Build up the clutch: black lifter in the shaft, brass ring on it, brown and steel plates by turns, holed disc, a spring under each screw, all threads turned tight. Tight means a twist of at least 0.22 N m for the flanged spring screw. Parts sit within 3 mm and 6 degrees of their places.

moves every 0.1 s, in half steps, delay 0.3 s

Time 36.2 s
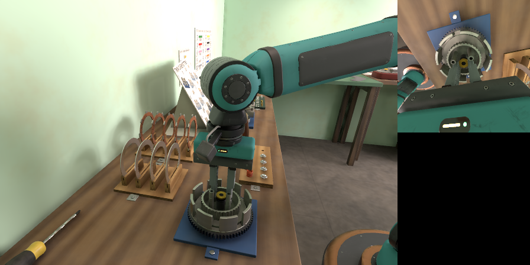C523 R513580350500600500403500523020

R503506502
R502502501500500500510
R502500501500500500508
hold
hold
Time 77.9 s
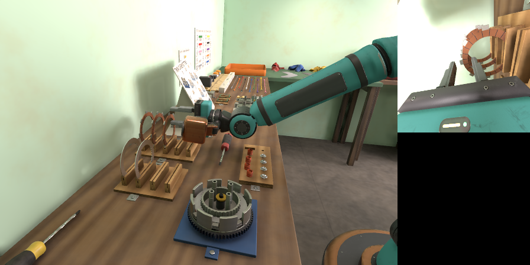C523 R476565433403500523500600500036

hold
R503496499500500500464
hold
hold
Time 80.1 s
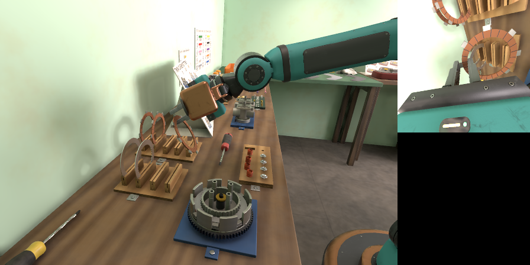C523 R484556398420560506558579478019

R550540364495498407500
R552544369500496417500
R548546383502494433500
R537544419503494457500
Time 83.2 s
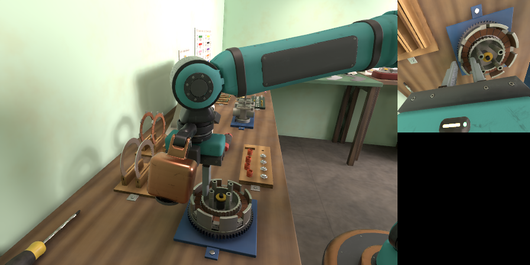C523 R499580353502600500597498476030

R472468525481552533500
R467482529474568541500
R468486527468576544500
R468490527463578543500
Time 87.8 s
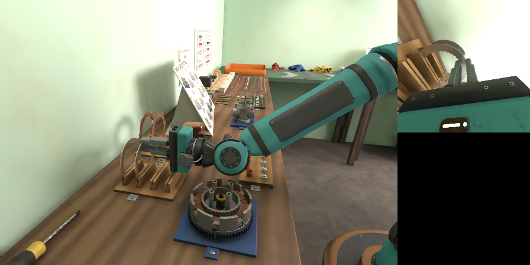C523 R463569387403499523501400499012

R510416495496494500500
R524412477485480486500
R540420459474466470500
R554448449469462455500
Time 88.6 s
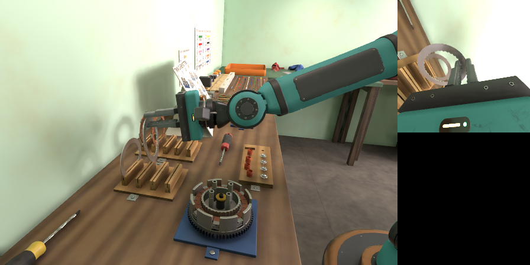C523 R470550380402518503483402513012

R550516454488488436500
R556522448492492426500
R566528437497496415500
R573538433504502403500
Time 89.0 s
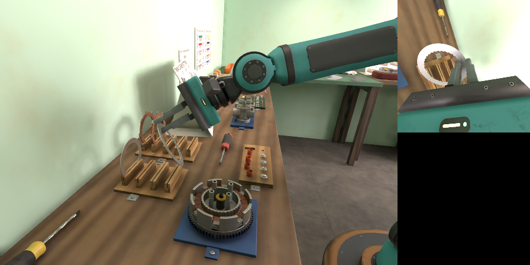C523 R478551372416553488446418519012

R578548433511506400500
R575562441518510405500
R570574449521510414500
R550572465518508438500
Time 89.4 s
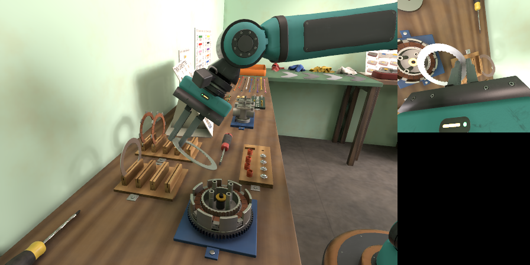C523 R489557361452587486413455519012

R529560480510504461500
R513536494
R507516497502500494500
hold
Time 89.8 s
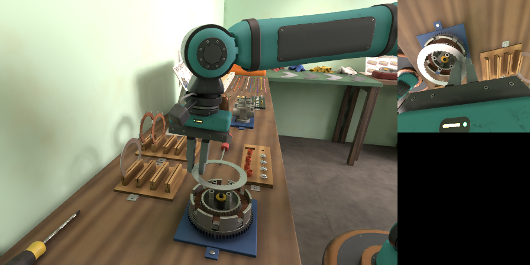C523 R500569353496600499403496522012

hold
hold
R503504502
R504512500
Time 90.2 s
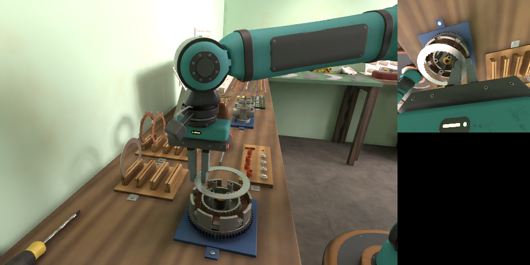C523 R501573353500600500403500522012

R504522500
R502530501
R502530501501500503500
R503528502
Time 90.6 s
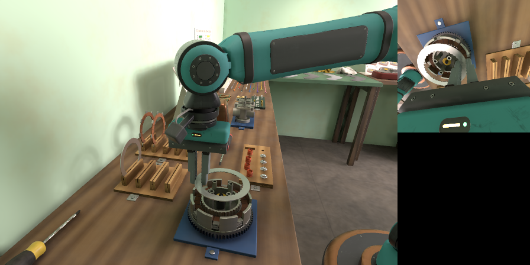C523 R501574353500600500403500522012

hold
hold
R502498501
hold
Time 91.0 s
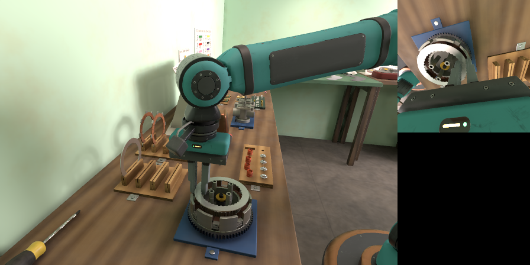C523 R501580353499600500403499522012

hold
R502498501500500500512
hold
hold
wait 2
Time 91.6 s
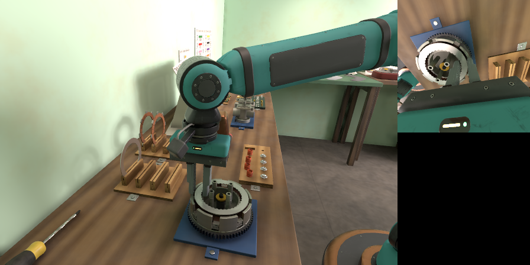C523 R501580353499600500403499522024

hold
R502480501500500500476
R502464501
R503444502500508500500
R507434504500520500500
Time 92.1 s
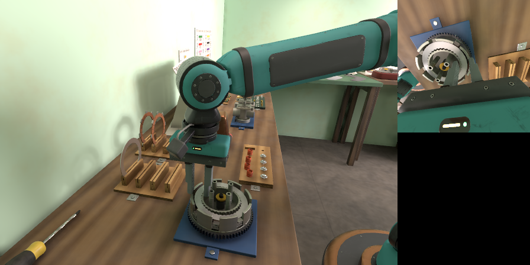C523 R501580353499600500403499522022

R516440515500548500500
R525456528500576500500
R531484534498594499500
R529508533498592499500
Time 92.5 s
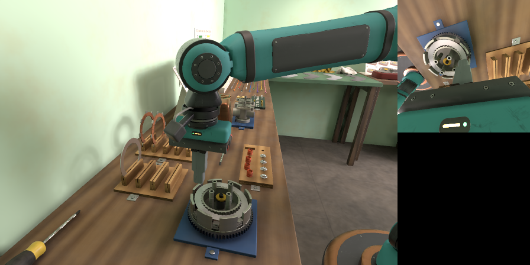C523 R501571353499600501404499529000

R519538522498568499500
R510556511500540500500
R505558503500518500500
R502544501
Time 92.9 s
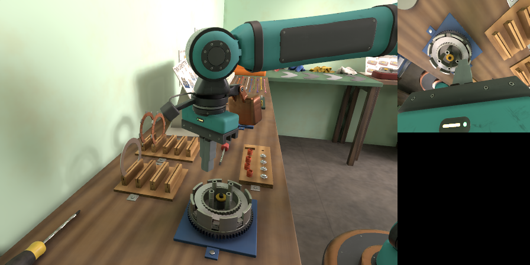C523 R506570358500600500432500574000

R503522502
R504508500
hold
hold
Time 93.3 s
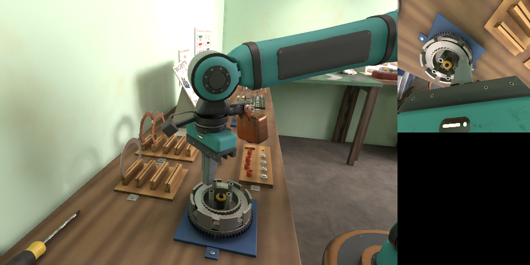C523 R506579359500600500442500582000

R502496501
hold
R502502501
R502506501
R502508501
R502506501
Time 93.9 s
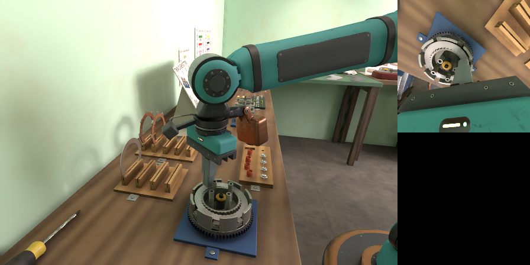C523 R506580359500600500442500581000

R501504503
hold
R500498504
R500496504
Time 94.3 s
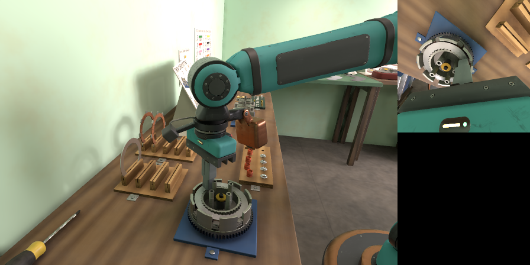C523 R506581359500600500442500581000

R501488506
R502482504
hold
hold
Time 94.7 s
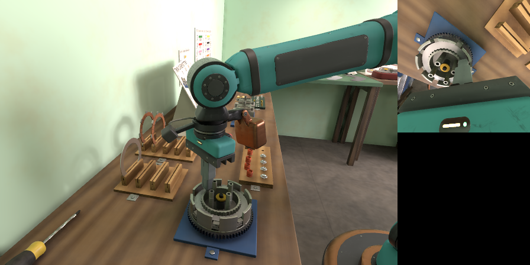C523 R506582360500600500442500581000

hold
hold
R502478501501498503536
R500456500499492509500
R497426501499474523500
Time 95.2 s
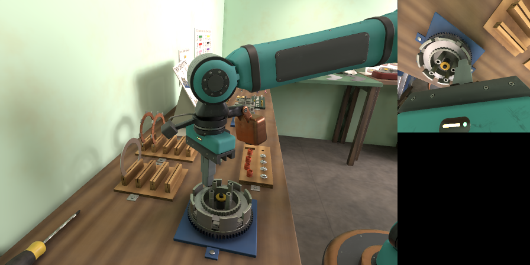C523 R506580360500600500442500581000

R494406501499452535500
R499384497503434544500
R490402512509424546500
R476428530519420548500
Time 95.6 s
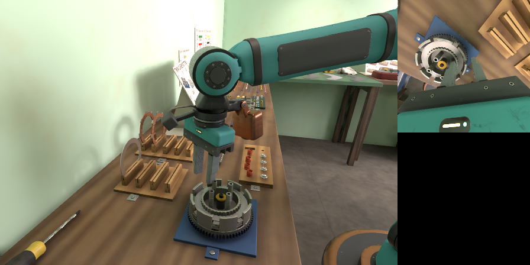C523 R504574361492600500436494576035

R473438540527420548500
R472444551534422547500
R470452559541424547500
R469464568549428545500
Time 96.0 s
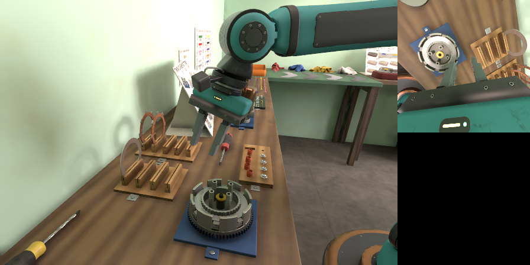C523 R502558363466594497413470539036

R467474574555432544500
R466484576560434540500
R465490577565438539500
R468492577569442537500
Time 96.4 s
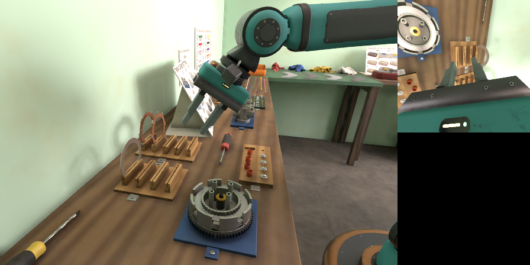C523 R496550373443582497419443487036

R470490578575446535500
R470490578578450533500
R469492575581454530500
R469492575583458529500
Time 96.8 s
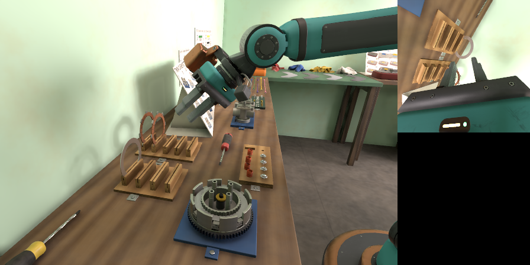C523 R490548386426567501447442438036

R470492573583462526500
R475492569580468522500
R478492562575474519500
R479490560575478519500
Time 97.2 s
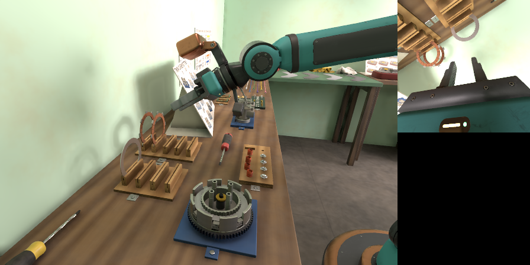C523 R484547399414550507478475406036

R477490563583480519500
R477492563582482516500
R479494555572486513500
R485496547560492510500
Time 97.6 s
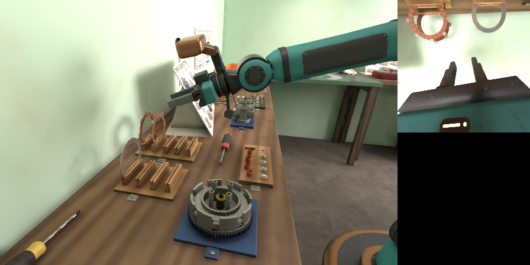C523 R479546410407534512494520402036

R489496543554496508500
R487502546563496509500
R482510555577496509500
R479526560590498507500
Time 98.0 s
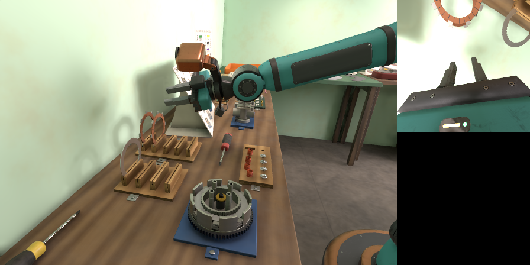C523 R475545419403520516499559419036

R481540557595500503500
R485558547590500500500
R489580536579502495500
R493580522555502495500
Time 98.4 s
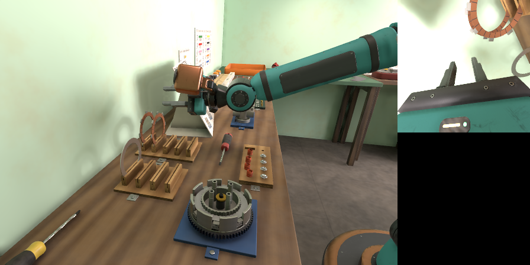C523 R472548429402507520497589455036

R498566511530502493500
R502536504
hold
hold
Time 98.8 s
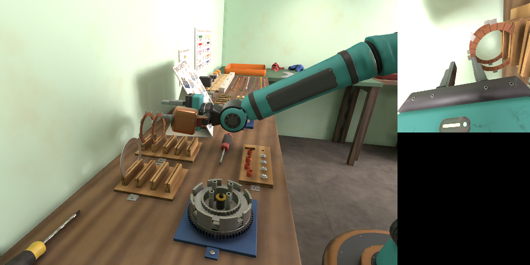C523 R470561434403499522499600498036

hold
R494500501
R486500503
R479502503
R478500505
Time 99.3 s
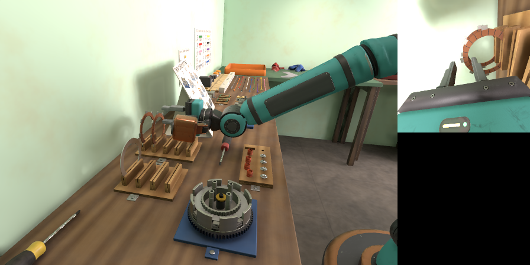C523 R470565435403500523500600500036

R480498506
R482496505
hold
R497496501
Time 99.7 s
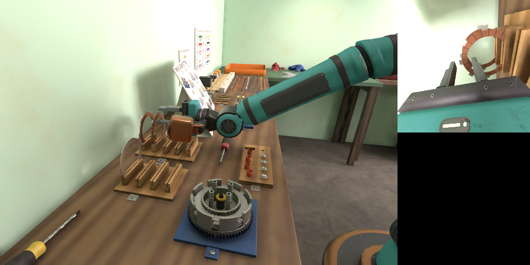C523 R467565435403500523500600500036

hold
R502498501499500502464
hold
hold
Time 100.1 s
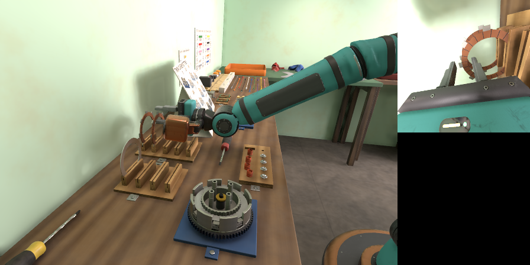C523 R464565436403500523500600500036

hold
R501498498
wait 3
R502480501
R503462499
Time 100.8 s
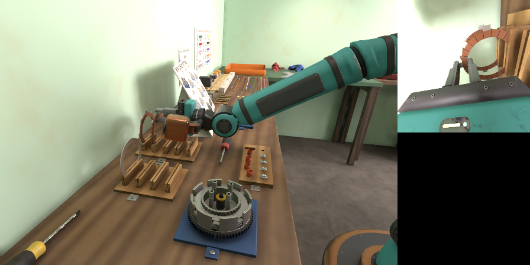C523 R464565436403500523500600500019

R505440496
R511432486500498500500
R522442462497496493500
R533460433492492483500
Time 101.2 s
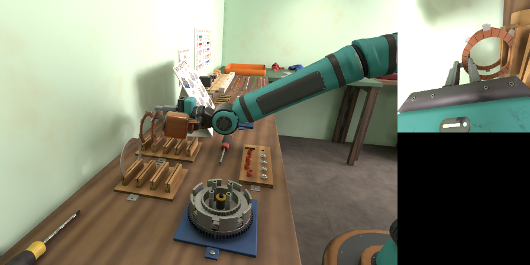C523 R464562436403500523500600499019

R541478410483492468500
R542494396476490452500
R543504387472492440500
R543510383472492435500
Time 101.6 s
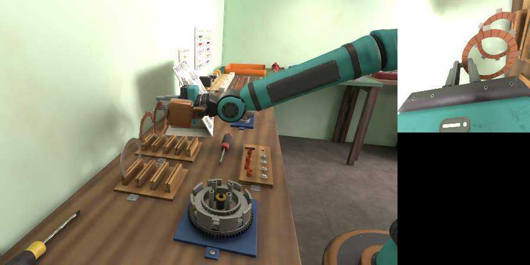C523 R468553428402506520505600497019

R545516377474494432500
R545518372476492430500
R547522373478494427500
R549526375480496423500
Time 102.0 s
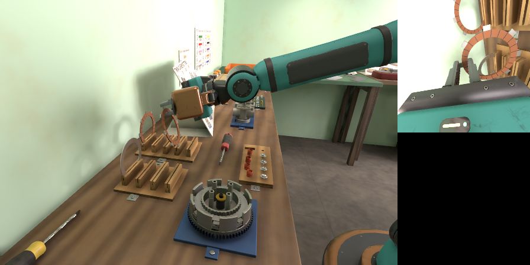C523 R475554410410541512539590482019

R552528372484496421500
R557530373487496419500
R560534372493498417500
R561538373497498418500
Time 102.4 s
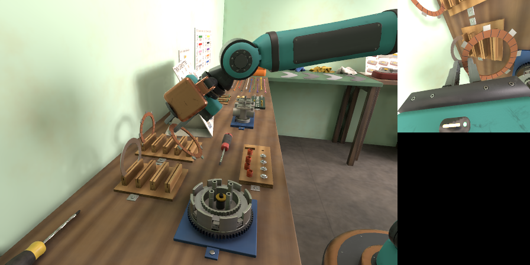C523 R483558388436577502574562474019

R559540381503496428500
R553542397502492444500
R540540429502492466500
R523534460500496481500
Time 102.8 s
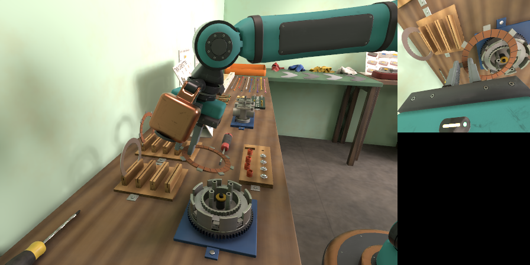C523 R493565365479598499594520474019

R510522485
hold
R503502499
hold
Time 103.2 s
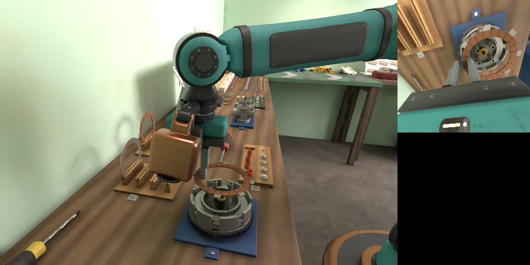C523 R500571354500600501597501477019

hold
R502504501
R501512503
R501524503
R502532501
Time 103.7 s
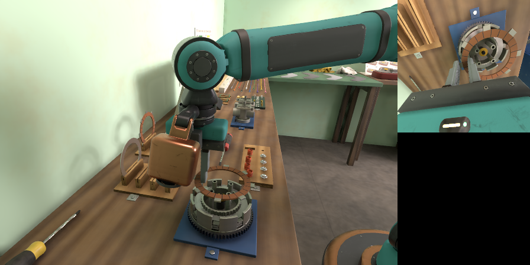C523 R500572353500600500597500477019

R503534502
R503530502
R503518502
hold
